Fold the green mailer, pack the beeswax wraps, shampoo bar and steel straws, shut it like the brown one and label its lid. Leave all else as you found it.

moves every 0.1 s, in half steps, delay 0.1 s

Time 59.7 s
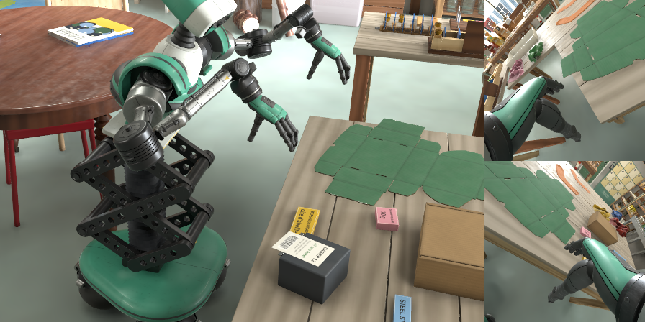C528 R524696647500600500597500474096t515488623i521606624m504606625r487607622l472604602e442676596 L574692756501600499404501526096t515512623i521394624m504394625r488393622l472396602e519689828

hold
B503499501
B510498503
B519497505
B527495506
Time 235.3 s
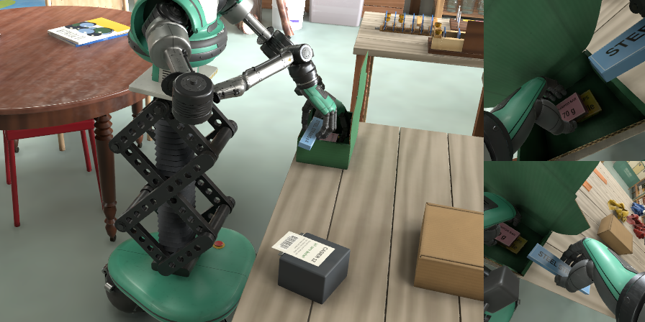C528 R553689654480598506594521473029t515522625i521566625m504566625r488565621l473562609e474648602 L571711691500600500404500527062t515492624i521415625m504415625r488414622l473412609e535677782

R497450525499510504500 L500430528
R499486508496520516500 L498462557504502501500
R503512499496526522500 L500484581505502504500
R505526498495528524500 L505490596504500506500
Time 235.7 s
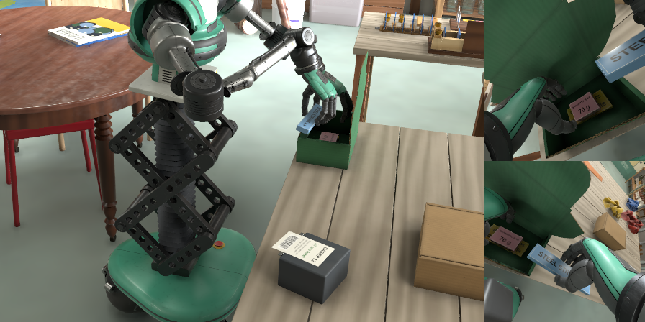C528 R553681657476597507590525464029t515522625i521566625m504566624r488565621l473562609e481647604 L571698699500600501404499528062t515492624i521415625m504415625r488414622l473412609e538673786

R509538504493528523500 L512482599503500510500
R516546515492526521500 L517470596504500512500e491464580
R526550540492516510500 L521458591503500514500
R535546566493504497500 L522452589503500514500
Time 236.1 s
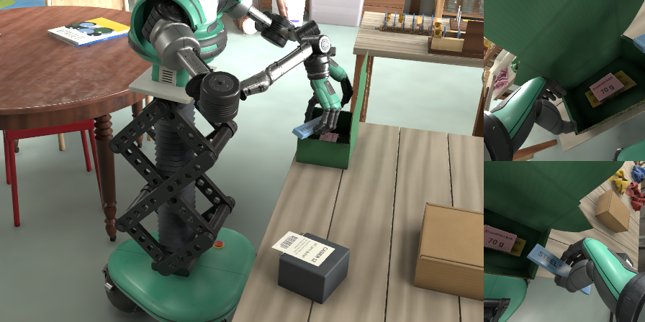C528 R555689659463592509577536447029t515522625i521566625m504566624r488565621l473562609e490650610 L573694719493600504404492528062t515492624i521415625m504415625r488414622l473412609e535668803

R537532582495490485500 L519452591501500513500
R536516586496482475500e537510539 L519456592501498513500
R531506582498478471500e527506529 L512462594504498512500
R529502577500478470500e522506527 L507466590503500510500
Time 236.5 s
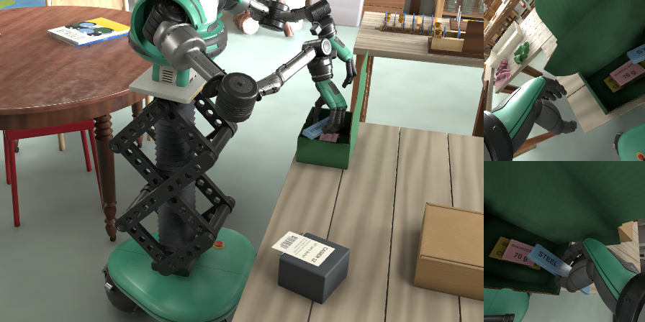C528 R563695676473596503584525452029t515522625i521566625m504566624r488565621l473562609e500654620 L577684739483599504405483527062t515492624i521415625m504415625r488414622l473412609e532659817

R526498572500476470500 L502480556502500505500
R525498569500476472500 L501492520
R521512559500480477500
R517526545501484481500
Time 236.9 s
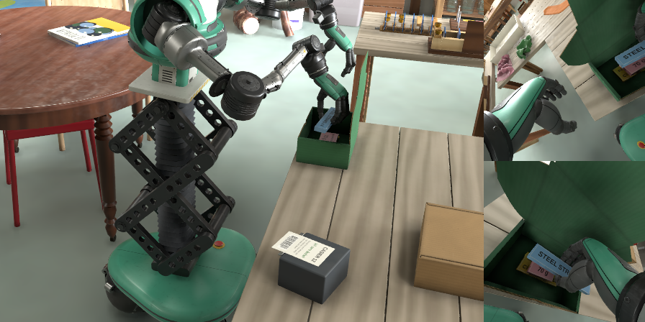C528 R570696691493600500594506467029t515522625i521566625m504566624r488565621l473562609e504656626 L577681749480598506406479527062t515492624i521415625m504415625r488414622l473412609e527653826

R508546524
R501560509501496496500
R498558499e489516500
R499546497501500498500t499511498i500495499m500496499r500499500
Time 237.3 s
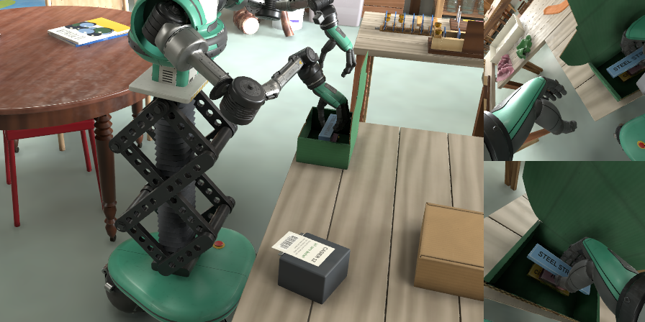C528 R572706696499600500596501473029t515522625i521566625m504566624r488565621l473562609e504660629 L578681748480598506406479527062t515492624i521415625m504415625r488414622l473412609e527653826

R501524498t500504500i500498500m500499500r500499500
Rt500499500i500501500m500501500r500501500
Rt500499500i500501500m500501500r500501500l500502500
Rt500499500i500502500m500502500r500502500l500503500
Rt500498500i500503500m500502500r500503500l500503500
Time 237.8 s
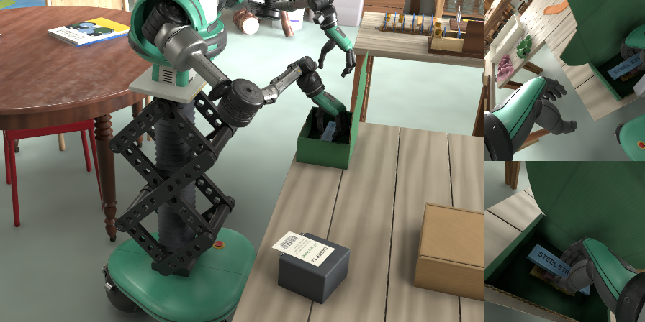C528 R572711696500600500596500472033t515520625i521567626m504567625r488566621l473563609e502662629 L578681748480598506406479527062t515492624i521415625m504415625r488414622l473412609e527653826

Rt500495500i500507500m500506500r500508500l500507500
Rt500496499i500507500m500507500r500509500l500512500
Rt500499500i500505500m500506501l500512500
Rt500501500
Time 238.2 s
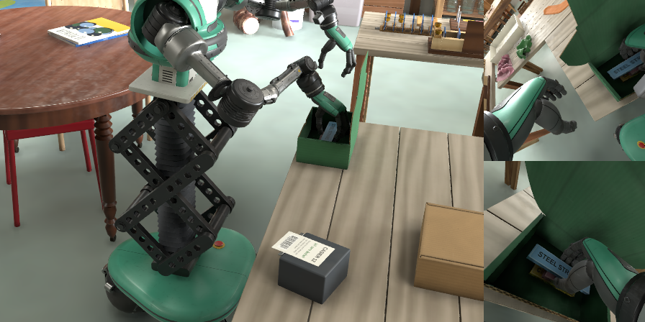C528 R572711696500600500596500472043t515516625i521574626m504573625r488574622l472571610e502662629 L578681748480598506406479527062t515492624i521415625m504415625r488414622l473412609e527653826

R500498500m500502500
R500486500
R500466500
R498440499
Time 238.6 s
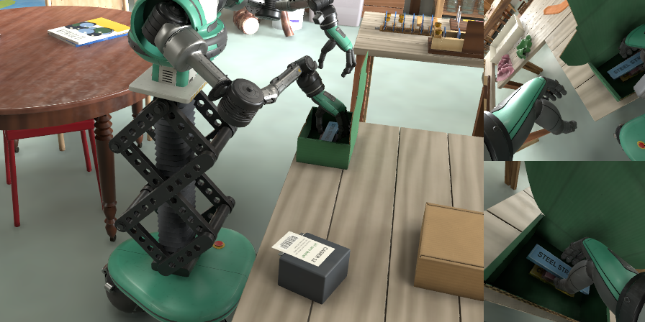C528 R572710696500600500596500472045t515517625i521576626m504576625r488577621l472578609e502661629 L578681748480598506406479527062t515492624i521415625m504415625r488414622l473412609e527653826

R492428493
R474454467497500501500e487478467
R454492440496500505500e461484445
R449500421497500507500
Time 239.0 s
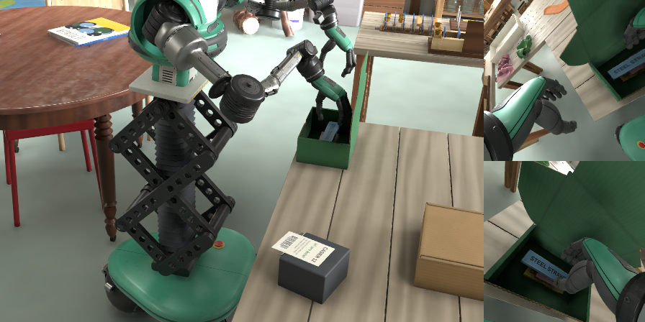C528 R569698693500600499596500472045t515517625i521576626m504577625r488577621l472579609e502657625 L578681749480598506406479527062t515492624i521415625m504415625r488414622l473412609e527653826

R455490415499500508500
R467474413503500510500
R475462414504500512500
R478454415506500513500
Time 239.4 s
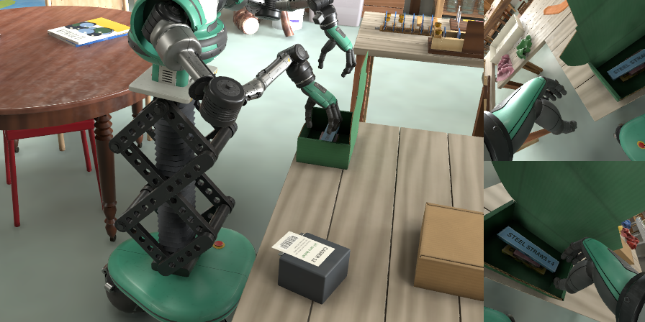C528 R560696676495600499596505472045t515517625i521576626m504577625r488577621l472579609e490653612 L577681748480598506406479527062t515492624i521415625m504415625r488414622l473412609e527653826

R478454415506500513500e443454453
R474454415506500513500
R472456415507500511500
R465464416505500510500
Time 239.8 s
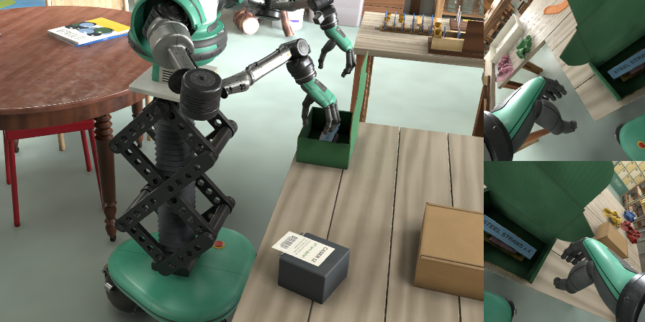C528 R555687658486599503595514473045t515517625i521576626m504577625r488577621l472579609e477644602 L578681748480598506406479527062t515492624i521415625m504415625r488414622l473412609e527653826

R461470421504500508500
R473482452
R492494482
R500500500499500502500
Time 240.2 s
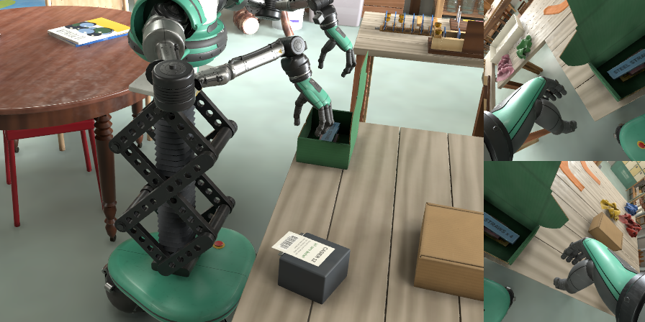C528 R547681643481598506594520474045t515517625i521576626m504577625r488577621l472579609e464638597 L577681748480598506406479527062t515492624i521415625m504415625r488414622l473412609e527653826

hold
hold
hold
Lt500502501i499497501m500505499r500501499
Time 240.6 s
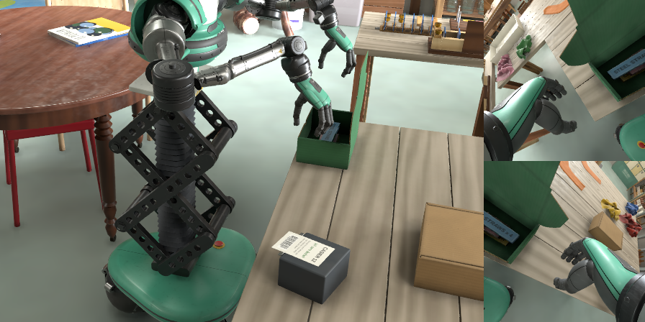C528 R548681643480598506594521474045t515517625i521576626m504577625r488577621l472579609e464638597 L578681748480598506406479527062t515492624i521415625m504415625r488414622l473412609e527653826

Lt500508501i497490501m500521490r500516496l500506501
Lt500515500i495484500m501535472r501538478l503531495
Lt500516498i495485498m501532458r502540459l507548474
Lt500512498i497491498m503518467r502525457l505537454
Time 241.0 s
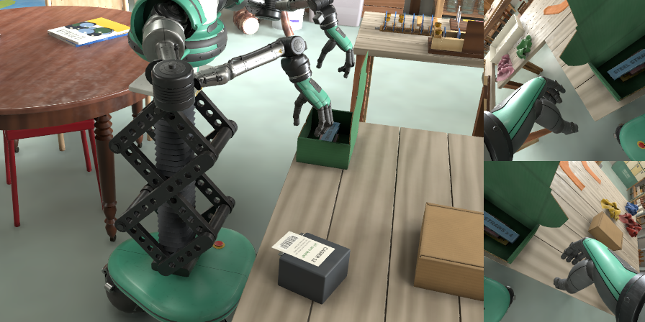C528 R547681643480598506594521474045t515517625i521576626m504577625r488577621l472579609e464638597 L578681748480598506406479527064t515501625i518404626m503439612r487435614l474425610e527653826

Lm501506480r502508472l502515461
Lm500501491r501502489l499500478
Lm500500495l500499495
Ri500501500 Lr500500496l501499497
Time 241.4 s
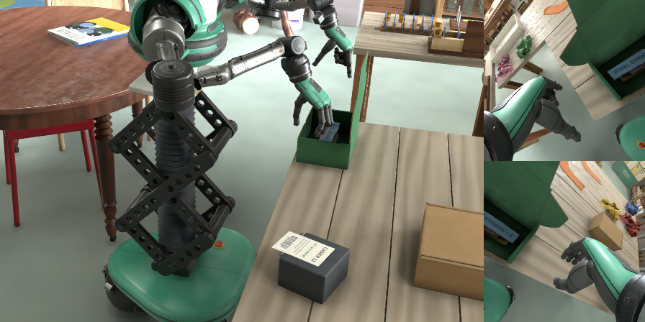C528 R547681643480598506594521474045t515517625i521576626m504577625r488577621l472579609e464638597 L577681748480598506406479527071t515512623i516395624m506456576r490460570l478462563e527653826

Rt500497501i500505501m500496498r500499500
Rt500488501i498514501m500480487r500488496l501494499
Rt500479500i496522500m501472472r501467476l504476491 Ll500500499
Rt500476498i495522497m502475459r502466456l507462471
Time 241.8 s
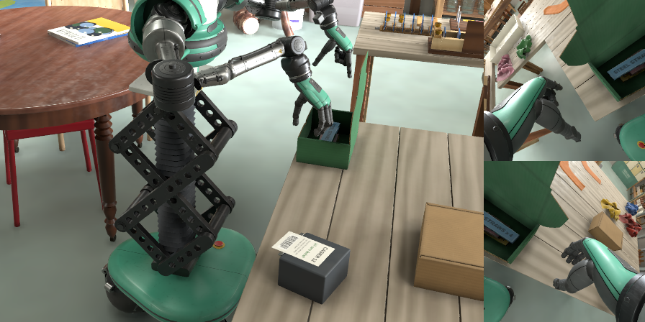C528 R547681643480598506594521474048t515512626i520583627m504568621r488573620l473577609e464638597 L578681748480598506406479527072t515512623i515395624m506456574r490460567l479461560e527653826

Rt500483497i496514497m502488466r501481454l504470457
Rr500496473l502487465
Rm500500493r500500490l500499481
Rm500500497r500501497
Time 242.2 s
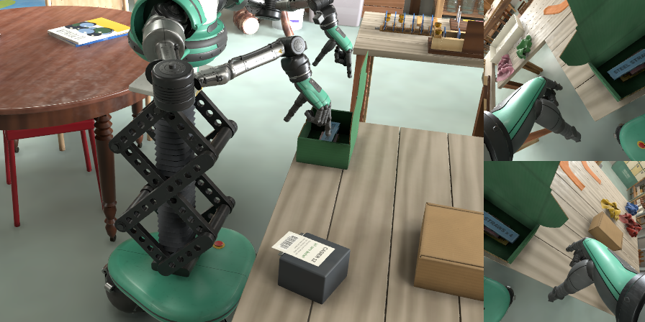C528 R547681643480598506594521474071t515489623i515604624m506544577r490540570l478538567e464638597 L578681748480598506406479527072t515512623i515395624m506456574r490460567l479461560e527653826

Rr501500498l500501497
Rl501501499
Rr500500499
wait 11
R507504515 L507492494488508498500
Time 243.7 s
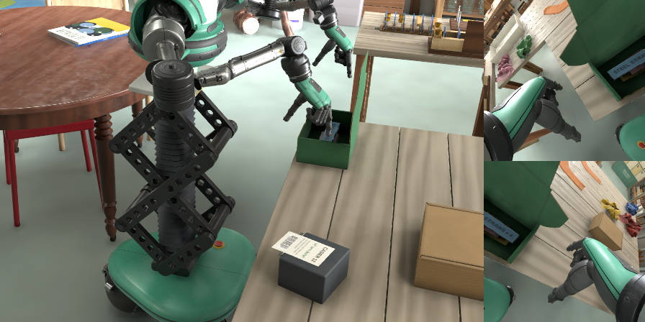C528 R547681643480598506594521474072t515488623i515605624m506544574r490540566l479539560e464638597 L578681748480598506406479527072t515512623i515395624m506456574r490460567l479461560e527653826

R514510531499498497500t500505502i500495502 L514486486474516495500
R517512540500496496500 L517482483469520493500
R516512542500496496500 L516482485469520493500
R514514542500496496500 L515482482469520491500
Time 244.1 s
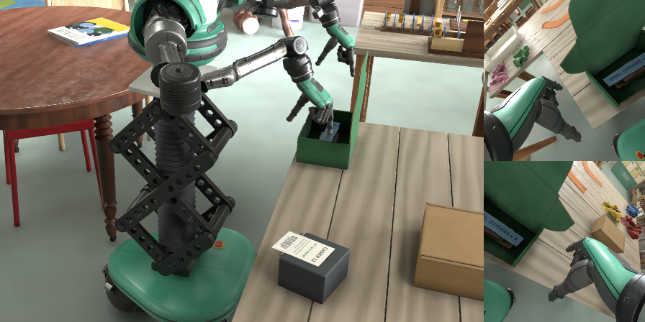C528 R550682648481598505595519475067t515491624i515602625m506544574r490540566l479539560e468640598 L580679745483598494408487538072t515512623i515395624m506456574r490460567l479461560e524652829

R514514542499496497500t500502500i500498500 L515482482469518491500t500495502i500502501
R514512542499496497500t500504500i500496500 L515482482469518493500i500505501
R514512544500496496500i500496500e529510513 L515484482469518493500t500497501i500501500
R512514543500496496500 L515484484469518491500t500487502i500510502m500500499r500499498l500500499
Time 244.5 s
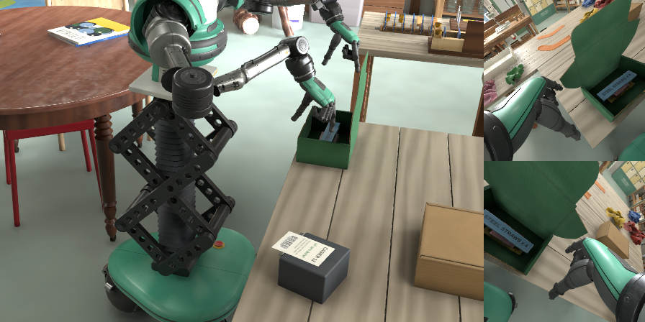C528 R553685657484599504596517478062t515494624i515598626m506544574r490540566l479539560e475644601 L583675741487596474415502552067t515509624i516398625m506456574r490460567l479461560e520651833

R511512545500496494500t500504500i500496500 L515484484469520491500t500499500i500501501m500501500r500499500l500499500
R508514546498496493500t500506499i500496500 L513486482469520491500l500500501
R506514547498496495500t500505499i500496500 L513486482469518491500m500500501l500500501
R506514547498496495500i500497500 L515486482469518491500
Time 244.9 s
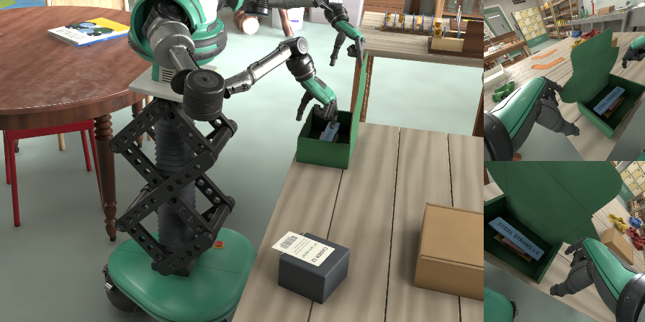C528 R556688666488599503597513480053t515501625i515593626m506544574r490540566l479539560e481647605 L586671737488589455424520561061t515505625i515400626m506457574r490459566l479461560e517653833

R504512546498496493500t500504500i500495500l500500499 L513486482469518491500t500498500i499500500
R502512546498496493500t500519499i501480499m500500498r500500498l500500498 L513486482469518491500t500495500i500502500
R502512546498496493500t500503500i500497500m500499500r501500500l500500499 L513486482469520491500
R502512546498496493500t500504500i500496500r500500501e526512521 L513488482469520491500i500502500
